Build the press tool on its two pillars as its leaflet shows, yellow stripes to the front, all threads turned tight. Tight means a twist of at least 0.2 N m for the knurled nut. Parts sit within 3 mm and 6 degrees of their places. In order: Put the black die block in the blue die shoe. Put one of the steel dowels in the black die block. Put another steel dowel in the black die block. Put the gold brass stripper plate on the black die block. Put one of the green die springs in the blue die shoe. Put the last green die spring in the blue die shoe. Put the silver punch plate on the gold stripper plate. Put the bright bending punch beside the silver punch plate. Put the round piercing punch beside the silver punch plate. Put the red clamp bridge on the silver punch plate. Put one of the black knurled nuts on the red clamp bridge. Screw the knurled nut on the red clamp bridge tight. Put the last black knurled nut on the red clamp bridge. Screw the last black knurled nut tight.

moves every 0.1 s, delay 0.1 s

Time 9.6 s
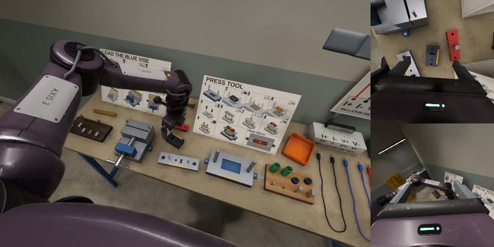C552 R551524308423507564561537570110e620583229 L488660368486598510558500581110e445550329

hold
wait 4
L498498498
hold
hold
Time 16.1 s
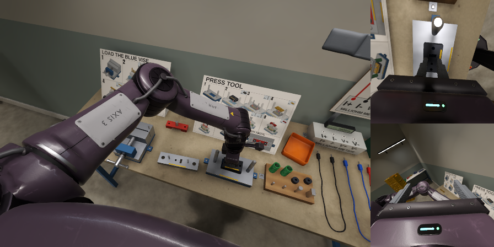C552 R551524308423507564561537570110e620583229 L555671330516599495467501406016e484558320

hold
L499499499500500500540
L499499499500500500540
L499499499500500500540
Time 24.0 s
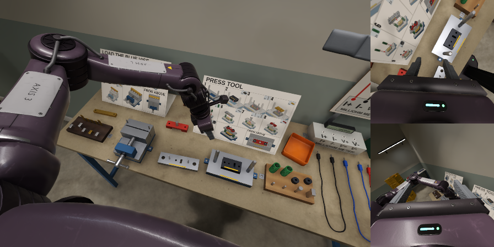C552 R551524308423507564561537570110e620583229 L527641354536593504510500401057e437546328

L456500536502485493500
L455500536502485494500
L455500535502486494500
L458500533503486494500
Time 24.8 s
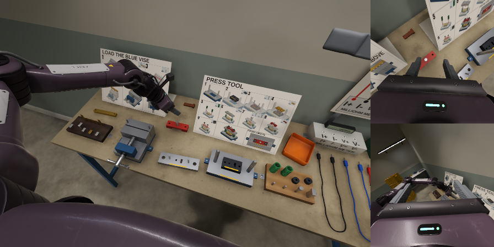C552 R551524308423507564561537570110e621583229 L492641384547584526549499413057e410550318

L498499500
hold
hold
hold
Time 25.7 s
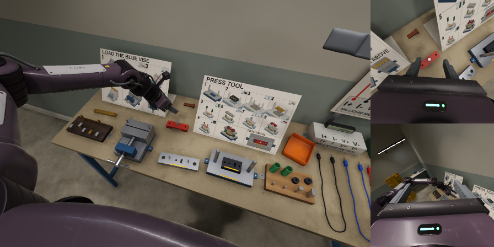C552 R551524308423507564561537570110e621582229 L490641386547584528551500414057e409549317

R507524499497502496460
R512537499495503494460
R515548500493504492500
R517554501492505491460
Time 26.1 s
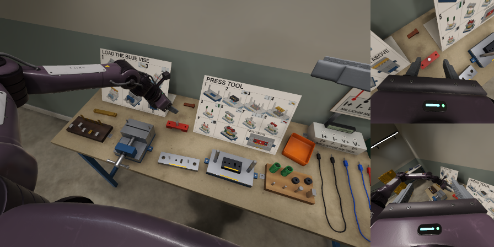C552 R555537309426517566567536565093e620585223 L490641386547584528551500414057e409549317

R518556501492505490460e499501470
R518556501492505490460e501495468
R518556500492505490461
R518557500492505490500
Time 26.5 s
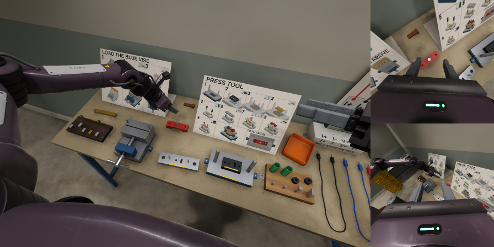C552 R563562310435535568576533555038e619586209 L490641386547584528551500414057e409549317

R518557501491505490500
R518556501491506490500
R519555500492506490500
R519555499492505490500
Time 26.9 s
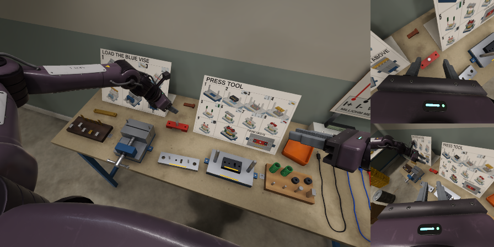C552 R571588311447552567585528545021e617587201 L490641386547584528551500414057e409549317

R518556499492505490500
R518555500492505490500e498502499
R519555499492505490500e498504502
R519555499492505490500e499504503
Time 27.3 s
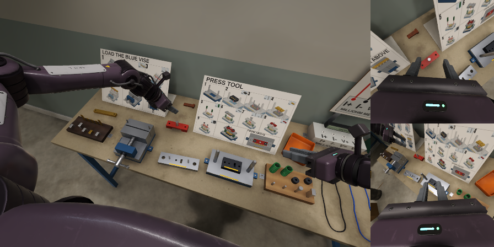C552 R580613311461567563591520536021e616587198 L490641386547584528551500414057e409550317

R519555499492506490500e497506506
R519554500492506490500e496509508
R518554499492505490500e494511510
R518553499492505490500e493513511
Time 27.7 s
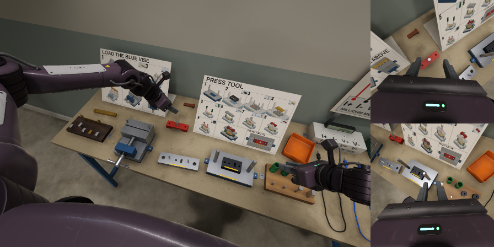C552 R589638311477580555596510526021e615589199 L490641386547584528551500414057e409549317

R517552499493505491500e491514511
R513547499495504494500e490514509
R508540499497503496500
R504530499
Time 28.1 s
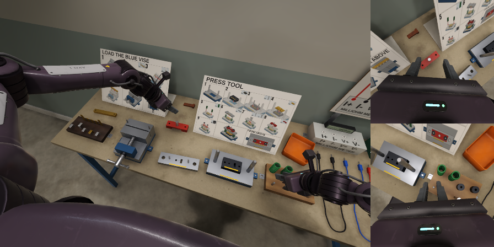C552 R595661311489587548598501520021e611595202 L490641386547584528551500414057e409549317

R501520499500500499500
R499510499
R500502499
hold
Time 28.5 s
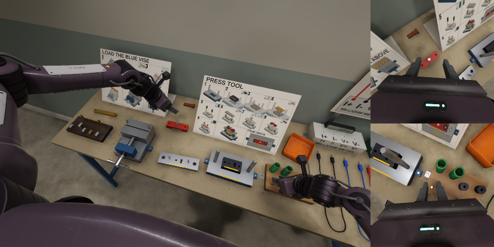C552 R596669311491588547598500519021e609597203 L490641386547584528551500414057e409549317

hold
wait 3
R499498498
hold
hold
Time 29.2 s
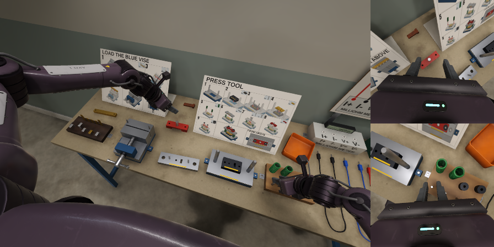C552 R596668311491587548598500519021e609597202 L490641386547584528551500414057e409549317

R500500499
hold
R499503499500501500500
R499509498
R499514498
R499516498499500500500
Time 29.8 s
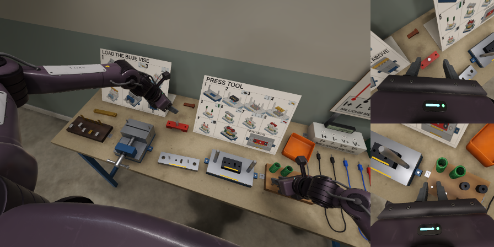C552 R596670311491588547598500518021e609598202 L490641386547584528551500414057e409549317

R499515499
R499513499
R500508499
hold
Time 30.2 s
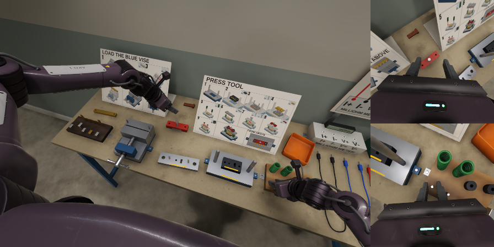C552 R595677311491588547598500518021e607599203 L490641386547584528551500414057e409549317

hold
hold
R500500499500500500479
hold
hold
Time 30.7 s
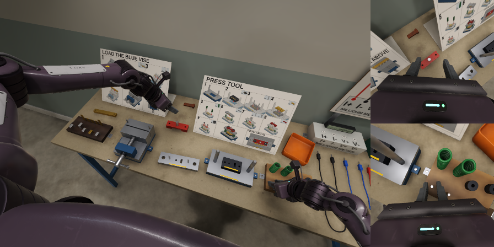C552 R595678311491588546598500518021e607600204 L490641386547584528551500414057e409549317

hold
hold
hold
R500493499
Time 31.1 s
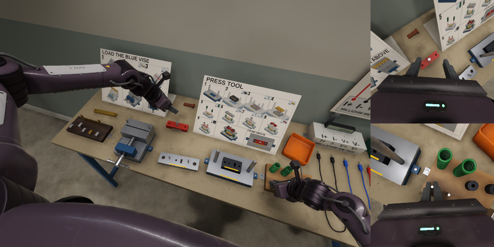C552 R595678311491588546598500518007e607600204 L490641386547584528551500414057e409549317

R500483499e501499499
R497474499
R493468499
R482467500500500500500
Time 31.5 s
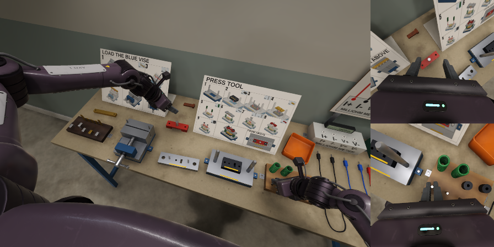C552 R594670311491588547598500518007e608598203 L490641386547584528551500414057e409549317

R465470501
R454474504e489514514
R449478508e483519521
R448483515e479521530
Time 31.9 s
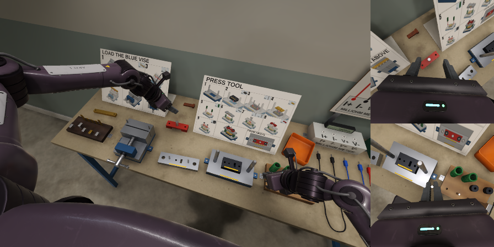C552 R578657313491588547598500518007e607600205 L490641386547584528551500414057e409549317

R450489523e475522538
R454495530e473520543
R458500536e473515544
R466508532
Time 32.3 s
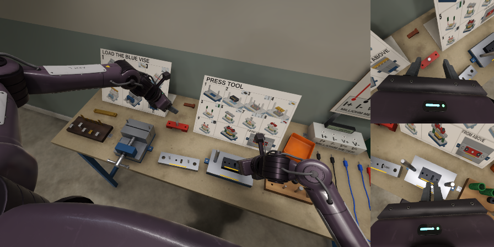C552 R557654325491588547598500518007e597609220 L490641386547584528551500414057e410550317

R476518523
R487522512
R496521503
R502515498
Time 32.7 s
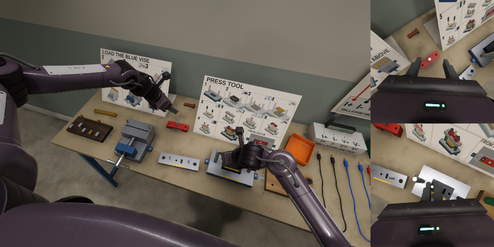C552 R548662334491588546598500518007e591611231 L490641385547584528551500414057e410549317

hold
R501501498
hold
hold
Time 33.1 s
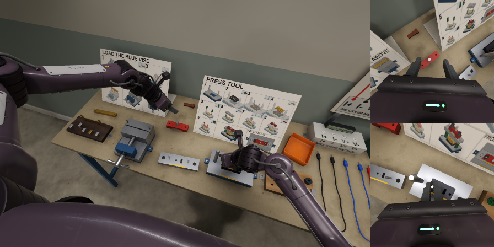C552 R548665334491588547598500518007e592610231 L490641386547584528551500414057e409549317

R500500499
R500501499
R499502499
R499502499
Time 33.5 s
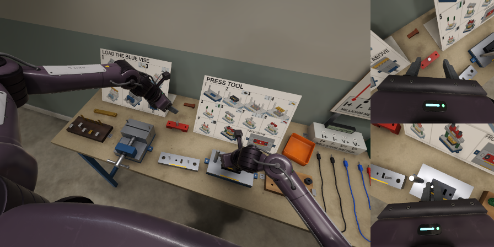C552 R548665334491588547598500518007e592610231 L490641386547584528551500414057e410549317

R500503499
R500504498
R501504498
R501504498
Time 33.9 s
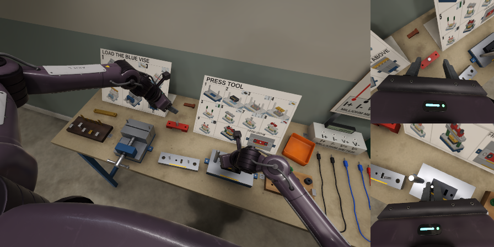C552 R547667334491588547598500518007e592610231 L490641386547584528551500414057e410549317

R501504499
R501504499
R500505499
R500505499
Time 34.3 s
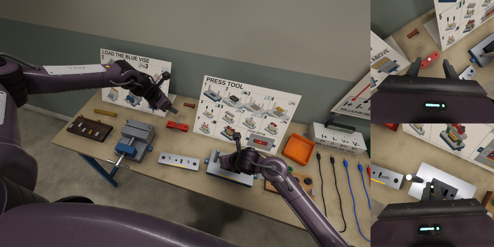C552 R547669334491588547598500518007e593610231 L490641386547584528551500414057e409549317

R500504499
R500504499
R500504499
R500504499
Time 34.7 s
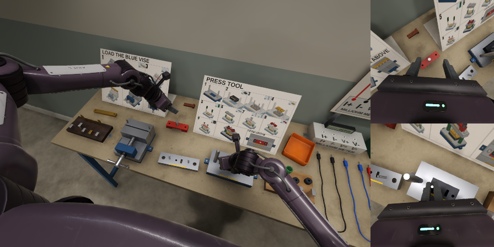C552 R547671334491588547598500518007e593610231 L490641386547584528551500414057e409549317

R500504499
R500505499
R500504499
hold
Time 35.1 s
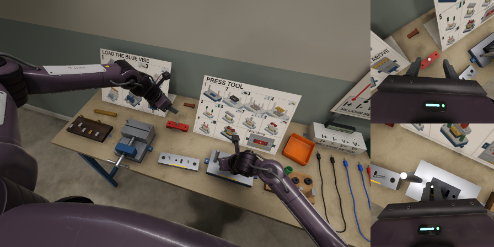C552 R547674334491588547598500518007e593610231 L490641386547584528551500414057e409549317

hold
R500500499500500500510
R500500499500500500508
hold
hold
